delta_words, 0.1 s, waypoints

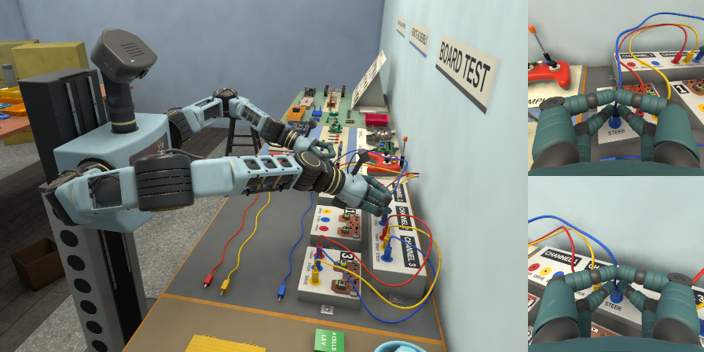R 280 420 746, 91 41 10, 11 0 -99, 0, tips 19 -4 109, 19 8 109, -19 9 131, -19 -8 131. L 209 450 1043, 85 36 -38, -40 -4 -92, 0, tips 19 4 109, 19 -8 109, -19 -8 131, -19 9 131. Base. Camera 539, -1 43 90, 100 1 0

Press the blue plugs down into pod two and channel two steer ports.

R right 1 down 16 away 1t500501498i500498498m500486494r500515493 L right 2 down 16 near 1 tipaway 0 open 1t500499499i500503499m500515493r500485493 B500499500
